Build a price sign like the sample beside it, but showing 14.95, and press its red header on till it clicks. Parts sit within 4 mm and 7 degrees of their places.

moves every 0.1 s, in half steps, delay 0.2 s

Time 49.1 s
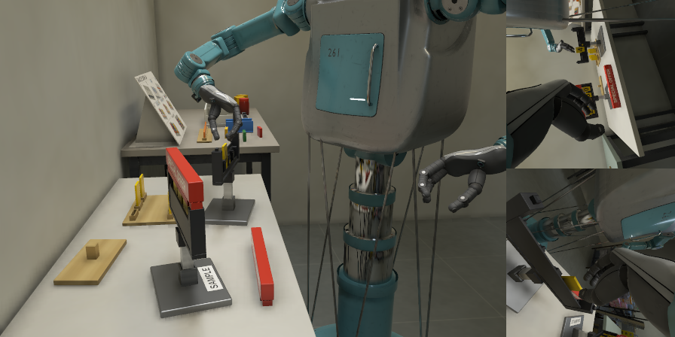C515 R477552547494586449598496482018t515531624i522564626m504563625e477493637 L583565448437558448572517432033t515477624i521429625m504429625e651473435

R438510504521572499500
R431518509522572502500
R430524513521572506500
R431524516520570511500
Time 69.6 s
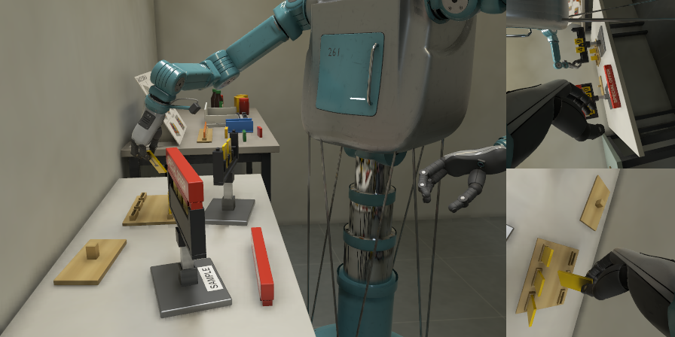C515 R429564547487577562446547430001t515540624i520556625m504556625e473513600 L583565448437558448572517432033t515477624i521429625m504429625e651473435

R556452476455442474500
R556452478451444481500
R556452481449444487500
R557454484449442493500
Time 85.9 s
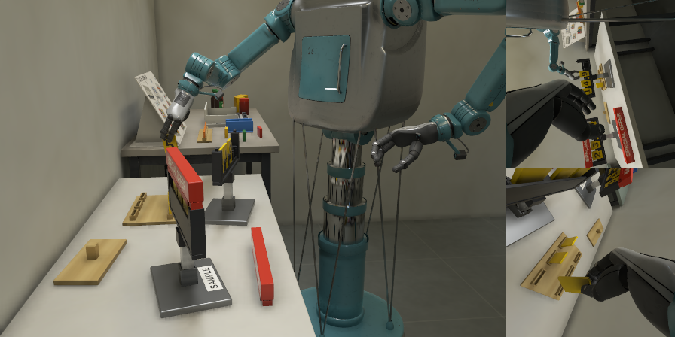C515 R436559578459587527477519405001t515539624i520556625m504555626e471518658 L577565513437558448571517432033t515477624i521429625m504429625e645473500

R568470493489424486500
R572470497486424486500
R574472501484422487500
R576472505483422492500
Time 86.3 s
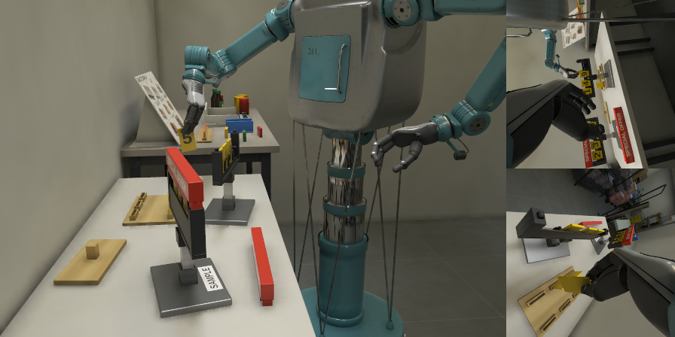C515 R451552574462592494540510409001t515539624i520556625m504555626e468513667 L577565513437558448571517432033t515477624i521429625m504429625e645473500

R577474506482424493500
R575478509484426495500
R569482510483432496500
R558488508486444499500
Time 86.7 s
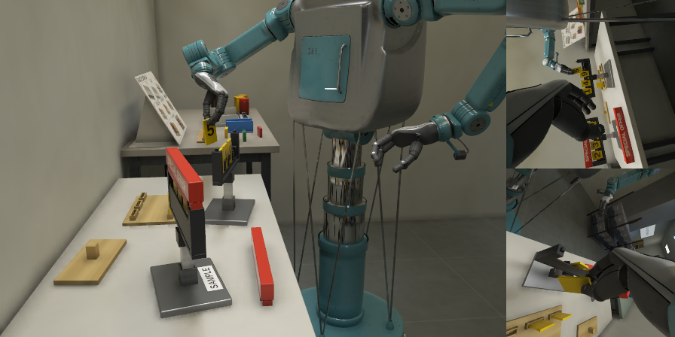C515 R468547575479591465583498444001t515539624i520556625m504555626e467511672 L577565513437558448571517432033t515477624i521429625m504429625e645473500

R543496507487456500500
R530502504492468501500
R519506502494480501500
R510508500497490500500
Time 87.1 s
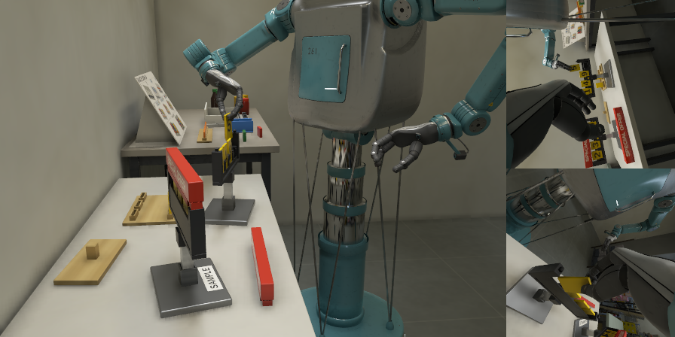C515 R480544576495587451598494480001t515539624i520556625m504555626e468512671 L577565513437558448571517432033t515477624i521429625m504429625e645473500

R504508501500496500500
R502504501500498500500
hold
R500500500
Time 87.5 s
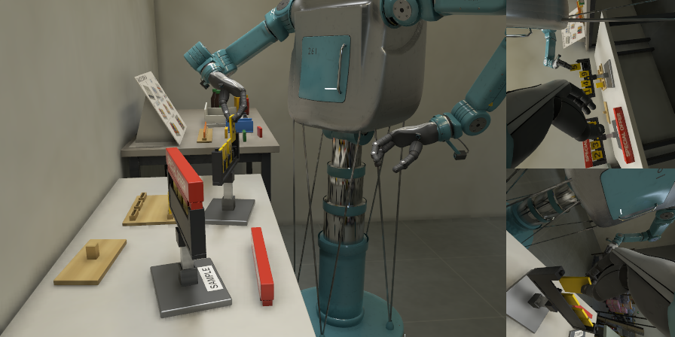C515 R482546576498586449599495487001t515539624i520556625m504555626e468513670 L577565513437558448571517432033t515477624i521429625m504429625e645473500

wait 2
R498502499499498502500
R498506499497494503500
R498510499496492505500
R498510499497494503500
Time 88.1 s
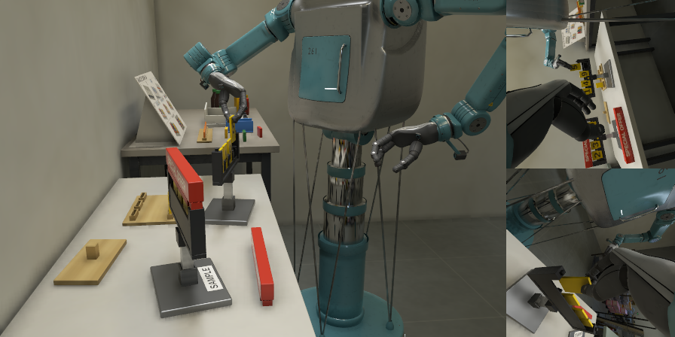C515 R482546576498586448599495488001t515539624i520556625m504555626e468513670 L577565513437558448571517432033t515477624i521429625m504429625e645473500

R500510500
R500510500
R500512500
R499512502
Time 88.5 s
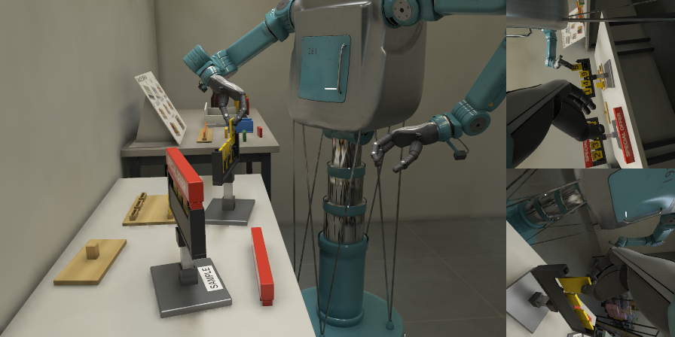C515 R482548576499585447600497492001t515539624i520556625m504555626e469514669 L577565513437558448571517432033t515477624i521429625m504429625e645473500

R497510500
R497510500
R500510500
R500512500
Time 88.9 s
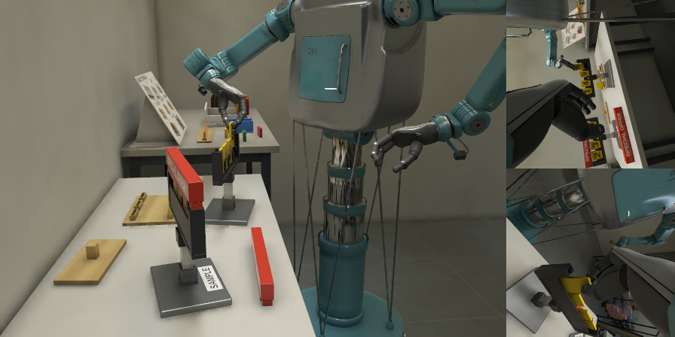C515 R482550576499585447600497492001t515539624i520556625m504555626e469514669 L577565513437558448571517432033t515477624i521429625m504429625e645473500

R500512500
R503510500
R503510500
R500510500
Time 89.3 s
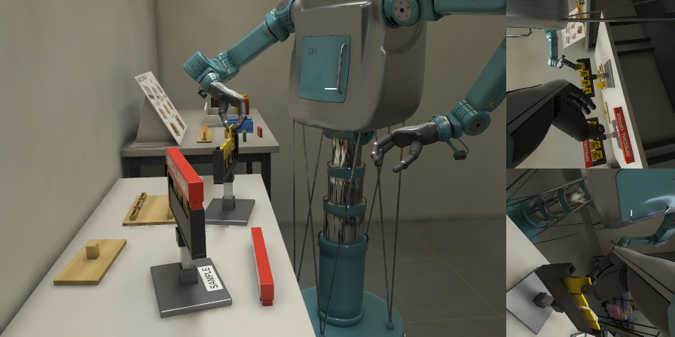C515 R482553576499585447600497492001t515539624i520556625m504555626e470515669 L577565513437558448571517432033t515477624i521429625m504429625e645473500

R500512500
R500512500
R500512500
R501512498
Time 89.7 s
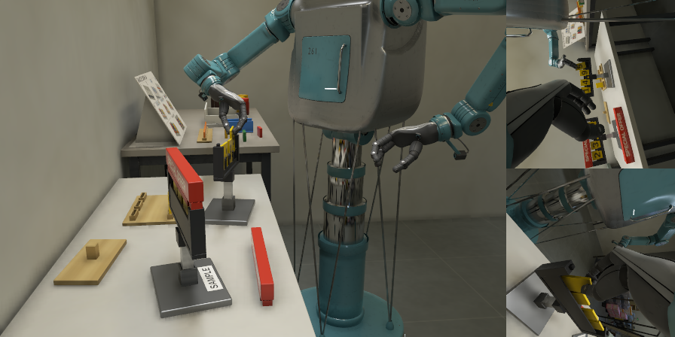C515 R482555576499585447600497492001t515539624i520556625m504555626e470516669 L577565513437558448571517432033t515477624i521429625m504429625e645473500

R503512500
R500510500
R500510500
R500510500
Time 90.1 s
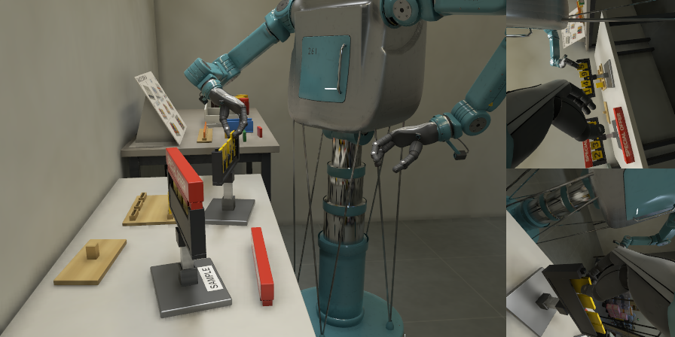C515 R482557576499585447600497492001t515539624i520556625m504555626e471517669 L577565513437558448571517432033t515477624i521429625m504429625e645473500

R500510500
R500510500
R500508500
hold
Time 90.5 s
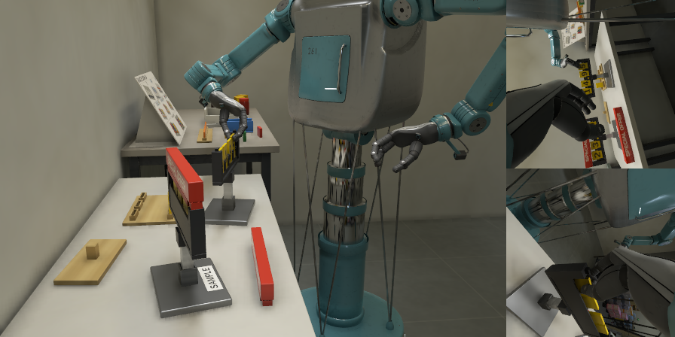C515 R482560576499585447600497492001t515539624i520556625m504555626e472518669 L577565513437558448571517432033t515477624i521429625m504429625e645473500

hold
Rt501509497i500494498m500496498
Rt500503499i500498499m500499499
Rt500499500i500501500m500501500
Rt500499500i500501500m500501500
Rt500498500i500502500m500502500
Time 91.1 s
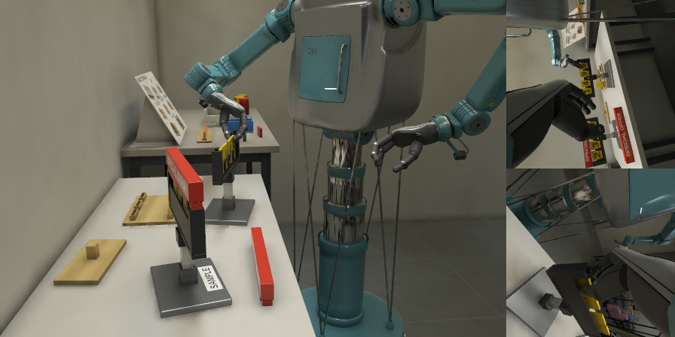C515 R482561576499585447600497492002t515539624i521556625m504555625e472518669 L577565513437558448571517432033t515477624i521429625m504429625e645473500

Rt500498500i500502500m500503500
Rt500494500i500506500m500506500
Rt500494500m500506500
Rm500504500
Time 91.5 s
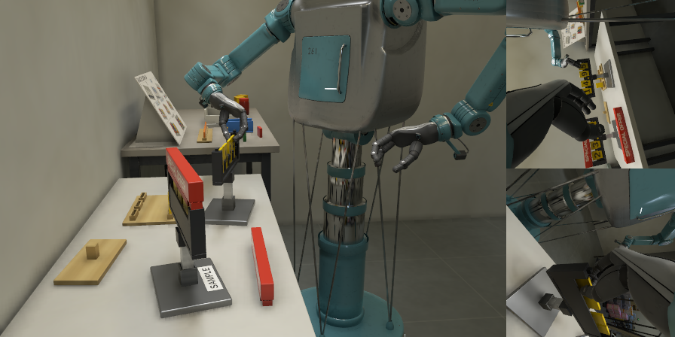C515 R482561576499585447600497492006t515537624i521558625m504557626e472518669 L577565513437558448571517432033t515477624i521429625m504429625e645473500

hold
R500496500 L497498497t500503500i500497500m500497500
R500478500 L480494489506506499500
R497454503 L460490480511510499500
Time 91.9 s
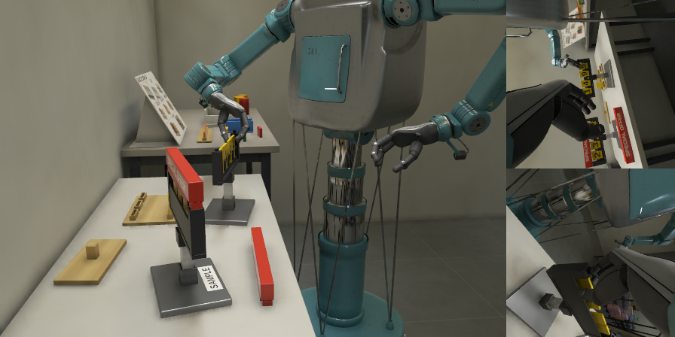C515 R482561576499585447600497492017t515531624i521563625m504563626e472518669 L577565513437558448571517432033t515477624i521429625m504429625e645473500

R491432518498506496500 L432494463517512498500
R481418536498512490500 L412504450521512494500
R469410557495520481500 L406514442520506491500
R462410567495526475500 L408522439517498488500
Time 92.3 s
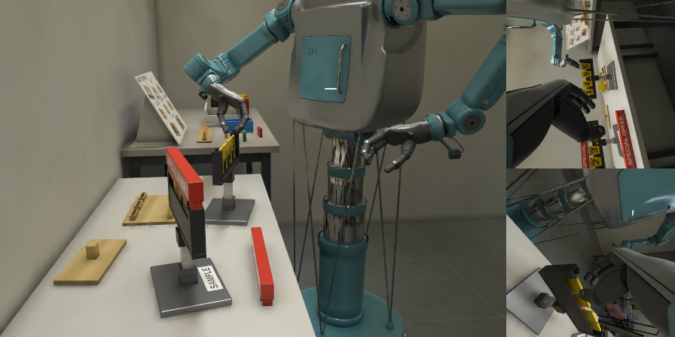C515 R481552577498584447599496490018t515531624i521563625m504564626e470515671 L569564509434562457567522429039t515480624i521426625m504426625e644473500

R464424561493524477500 L411528438513490487500
R472440547494520482500e505462561 L409532437510484485500
R482458532496514489500 L400538432508474483500
R486472520498508493500 L391540428505466481500
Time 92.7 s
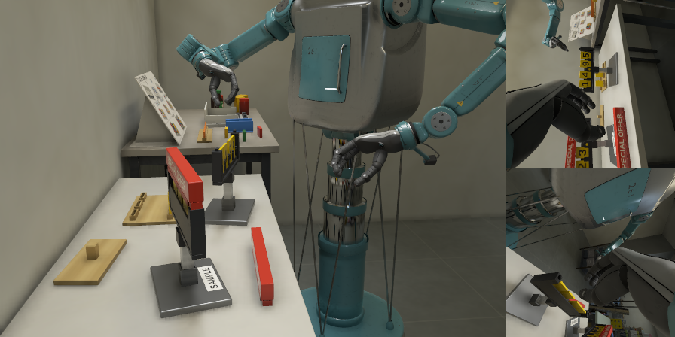C515 R475535589501583444596483476018t515531624i521563625m504564626e470507686 L552568498438570465568525431039t515480624i521426625m504426625e643487501

R493482512498504493500 L384540430501456480500
R494490508 L380540432495446478500
R497496503498502499500 L385540445491438480500
L393536454488434483500e377602547
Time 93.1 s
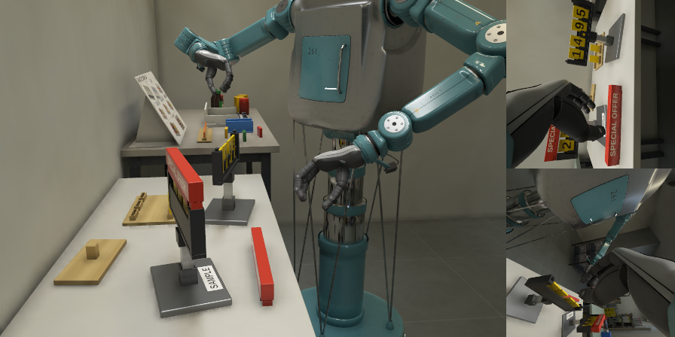C515 R472526595503581441591474468018t515531624i521563625m504564626e471502693 L528577481459579455586517451039t515480624i521426625m504426625e626501498

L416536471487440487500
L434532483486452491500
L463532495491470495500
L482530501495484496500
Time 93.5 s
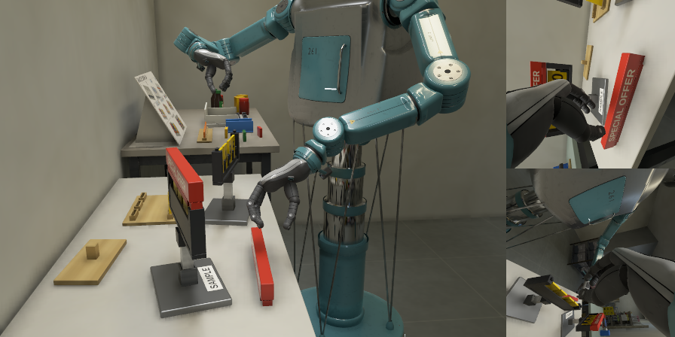C515 R471526595503581441591473468018t515531624i521563625m504564626e471502694 L506585470493578438600503493039t515480624i521426625m504426625e600521505

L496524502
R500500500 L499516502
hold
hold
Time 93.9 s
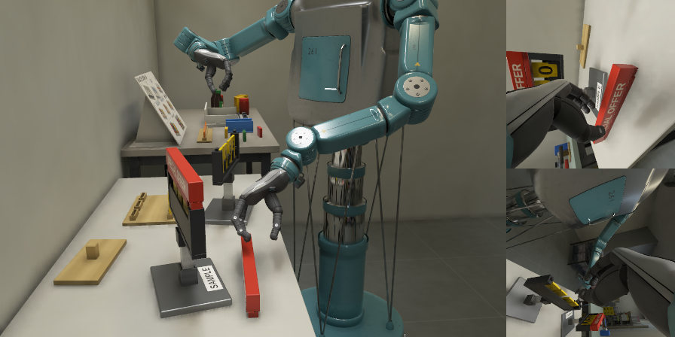C515 R471526595503581441591473468018t515531624i521563625m504564626e471502694 L501591469505576435600500508039t515480624i521426625m504426625e589526513

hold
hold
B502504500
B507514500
